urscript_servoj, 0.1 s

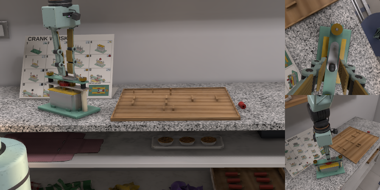R joints 58 12 127 -1 40 108, 306 -443 174, -1 0 -100, -26 97 0, 33. Torso joints 49. Base. Camera -1131 209 492, 79 -55 -27, -58 -81 -3
servoj([1.0097, 0.2163, 2.2207, -0.0105, 0.7055, 1.8792])
rq_move(207)
set_torso([0.049])
set_base([0.000, 0.000, 0.0000])

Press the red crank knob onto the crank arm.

servoj([1.0098, 0.2098, 2.2157, -0.0103, 0.7168, 1.8789])
